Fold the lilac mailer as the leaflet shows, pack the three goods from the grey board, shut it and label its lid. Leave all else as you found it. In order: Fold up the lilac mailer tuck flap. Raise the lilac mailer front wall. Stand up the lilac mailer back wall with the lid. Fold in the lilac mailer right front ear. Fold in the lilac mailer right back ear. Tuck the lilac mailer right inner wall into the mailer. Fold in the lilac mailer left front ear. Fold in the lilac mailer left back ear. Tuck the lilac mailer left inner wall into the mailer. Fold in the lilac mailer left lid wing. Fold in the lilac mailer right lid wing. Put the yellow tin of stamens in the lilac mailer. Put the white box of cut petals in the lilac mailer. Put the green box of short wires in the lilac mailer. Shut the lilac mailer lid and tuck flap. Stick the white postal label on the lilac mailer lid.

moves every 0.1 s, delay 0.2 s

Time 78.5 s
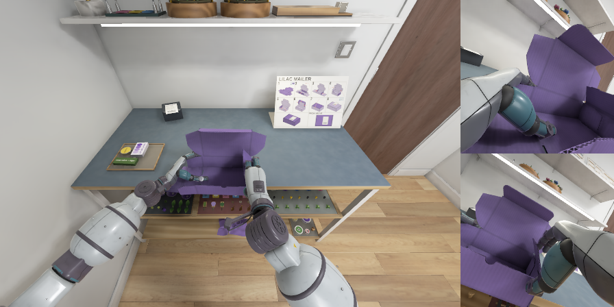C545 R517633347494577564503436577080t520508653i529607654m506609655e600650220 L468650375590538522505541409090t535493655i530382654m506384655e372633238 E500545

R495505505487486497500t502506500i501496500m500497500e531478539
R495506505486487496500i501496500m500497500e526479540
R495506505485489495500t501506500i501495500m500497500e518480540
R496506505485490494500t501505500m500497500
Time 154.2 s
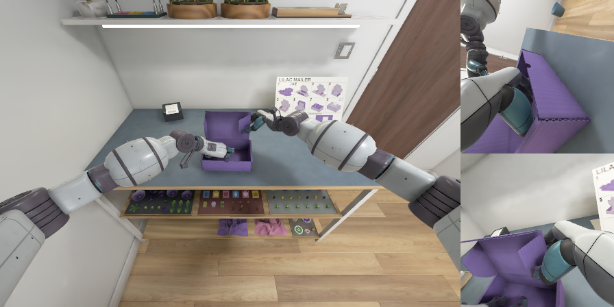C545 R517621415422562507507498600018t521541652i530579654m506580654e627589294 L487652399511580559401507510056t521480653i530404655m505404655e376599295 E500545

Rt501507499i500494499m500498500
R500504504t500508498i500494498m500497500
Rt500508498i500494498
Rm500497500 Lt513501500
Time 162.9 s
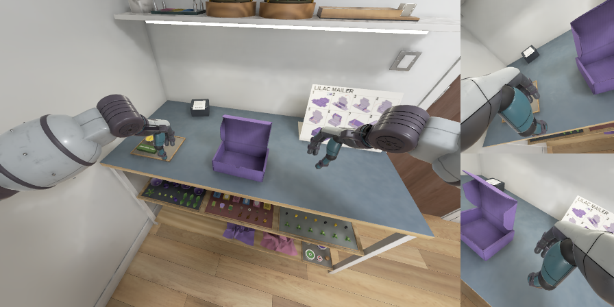C545 R578610354479598500504501600050t521523653i530593655m506593655e667552242 L436614370500600500496500400057t521481654i530403655m505403655e345578271 E500545

hold
hold
hold
L496500509
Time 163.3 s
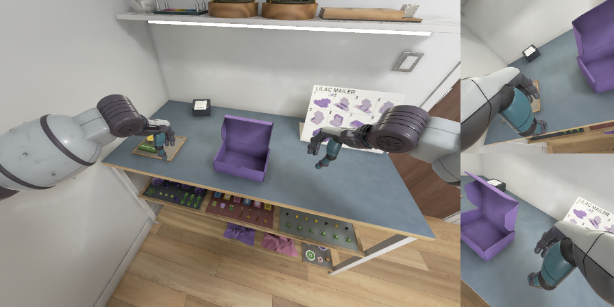C545 R578610354480598501504500600050t521523653i530593655m506593655e668552242 L436614370501600500496500400057t521481654i530403655m505403655e346578271 E500545

L489500520
L483501532
L479502540
L476502543
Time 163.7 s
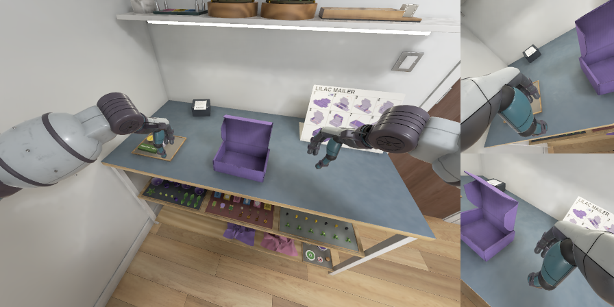C545 R578610354480598501504500600050t521523653i530593655m506593655e667552242 L433614376500600500496500400057t521481654i530403655m505403655e347578273 E500545

L474502542
L470504539e505497510
L466505536e503496507
L463505533e503497505
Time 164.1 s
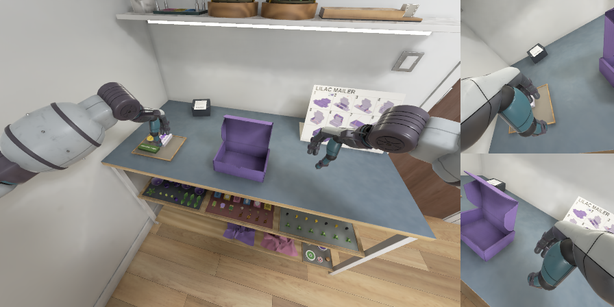C545 R578610354480598501504500600050t521523653i530593655m506593655e667552242 L424615391501600499496499400057t521481654i530403655m505403655e350579277 E500545

L461507530e503499504
L460508529e503499505
L461509529e504499507
L462508531
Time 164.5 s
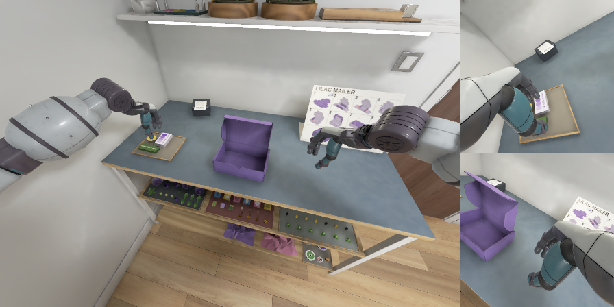C545 R578610354480598501504500600050t521523653i530593655m506593655e667552242 L407619408501600499496499400057t521481654i530403655m505403655e353577282 E500545

L463509532
L465511533
L468511533
L474510528
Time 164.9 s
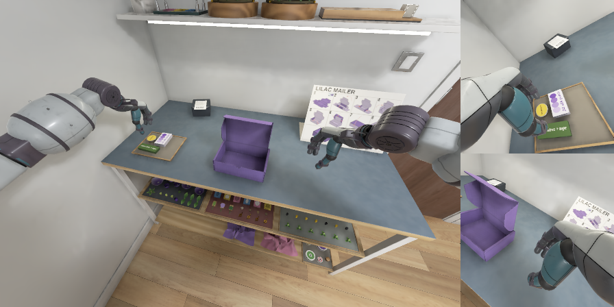C545 R578610354480598501504500600050t521523653i530593655m506593655e667552242 L391622422501600499496499400057t521481654i530403655m505403655e358577288 E500545

L481506521
L490504510
L497501503
hold
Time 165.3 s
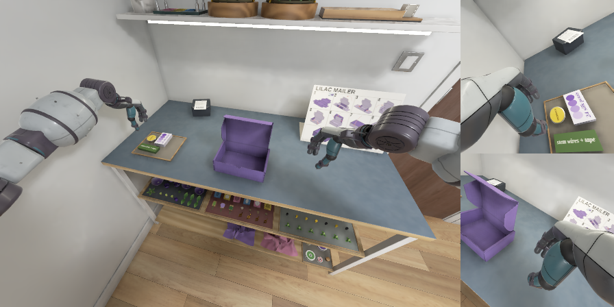C545 R578610354480598500504500600050t521523653i530593655m506593655e667552242 L381626432501600499496499400057t521481654i530403655m505403655e363577294 E500545

L500499500501500501500
L500500500
L501502500
L505508500
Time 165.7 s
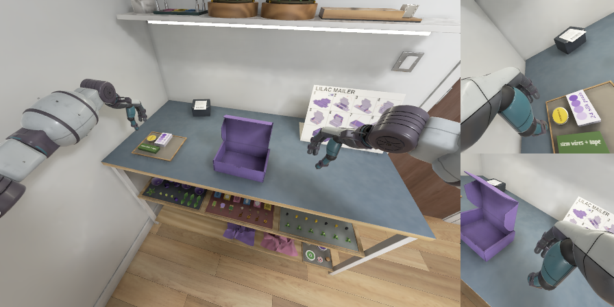C545 R578610354480598501504500600050t521523653i530593655m506593655e667552242 L380626433500600500496500400057t521481654i530403655m505403655e363577294 E500545

L509516500
L515526499
L518533499e506512500
L515536500e507512501
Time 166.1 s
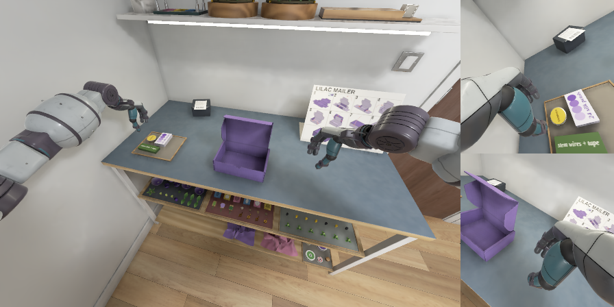C545 R578610354480598501504500600050t521523653i530593655m506593655e667552242 L383631433500600500496500400057t521481654i530403655m505403655e365581294 E500545

L509535500
L504530499
L501521500
L499514500
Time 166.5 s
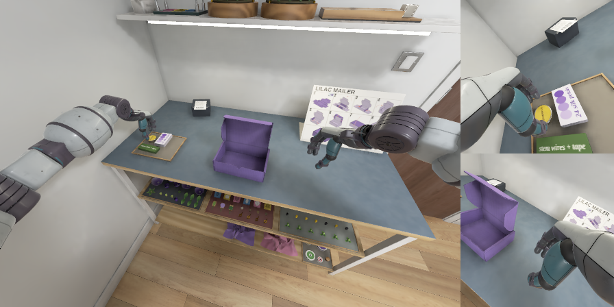C545 R578610354480598500504500600050t521523653i530593655m506593655e667552242 L389646432500600500496500400057t521481654i530403655m505403655e368586294 E500545

L500510500
hold
hold
hold
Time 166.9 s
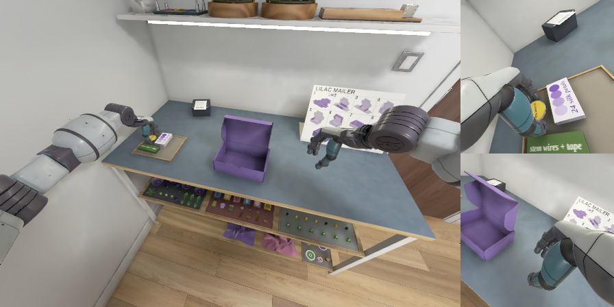C545 R578610354480598501504500600050t521523653i530593655m506593655e667552242 L389651433500600500496500400057t521481654i530403655m505403655e369588294 E500545

Lt500497500i500505500m500504500
Lt500495500i500506500m500505500
Lm500505500
Lt501494500i500507500m500505500
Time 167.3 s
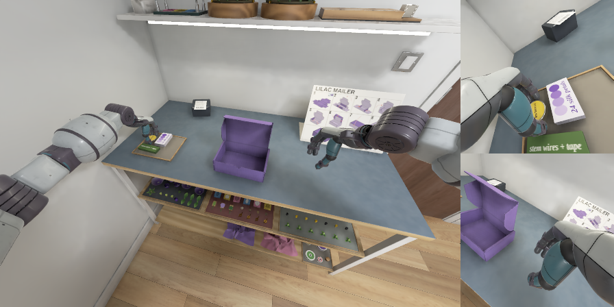C545 R578610354480598501504500600050t521523653i530593655m506593655e667552242 L389651433500600500496500400055t521481654i530405655m505406655e369588295 E500545

L500504500
Lt501494500
Lt501495499i500505499
Lt501488498i500509498m500503499
Lt501481496i500512497m501505498
